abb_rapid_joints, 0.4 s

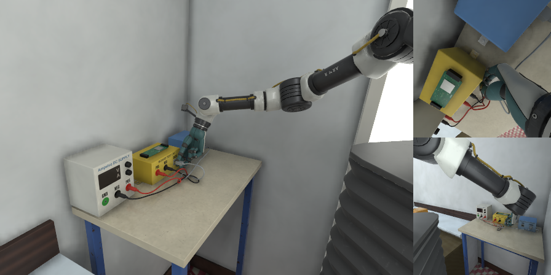R joints 6 59 65 82 -63 106, 425 -597 59, 70 56 -44, -22 -42 -88, 7, tips 18 59 116, 21 82 127, 2 78 128, -10 41 57, -21 41 52. Torso joints 378. Camera 545 250 442, -24 -91 -33, -97 24 4
MoveAbsJ [5.7,58.7,65.0,81.6,-63.2,105.6], vmax, fine, tool0;
g_MoveTo 6.6;
Set_thumb [17.6,58.7,116.2];
Set_index [20.8,82.1,126.6];
Set_middle [1.8,78.3,128.0];
Set_ring [-9.9,41.5,56.8];
Set_little [-21.3,41.4,51.6];
Set_torso [377.9];

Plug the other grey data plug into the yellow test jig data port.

MoveAbsJ [0.2,62.2,68.3,85.5,-60.2,106.4], vmax, fine, tool0;
g_MoveTo 51.8;
Set_thumb [15.5,20.9,123.5];
Set_index [23.3,98.6,125.2];
Set_middle [5.0,82.0,126.1];
Set_ring [-9.9,41.0,59.8];
Set_little [-21.3,40.3,55.2];
